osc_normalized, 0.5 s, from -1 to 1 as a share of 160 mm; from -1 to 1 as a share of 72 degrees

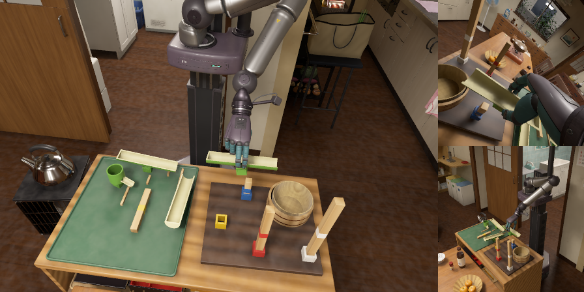R 456 233 202, 19 5 -98, 98 2 19, 38, tips 15 20 124, 23 73 125, 6 73 125, -10 42 56, -22 42 51. Base. Camera 1071 245 853, -71 -10 -70, -18 98 4

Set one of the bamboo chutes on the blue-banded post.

[-0.032, 0.065, -0.143, -0.001, -0.002, 0.020, 0.51, 0.000, 0.000, 0.000, 0.000, 0.000, 0.000, 0.000, 0.000, 0.000, 0.000, 0.000, 0.000, 0.000, 0.000, 0.000, 0.000, 0.000, 0.000]
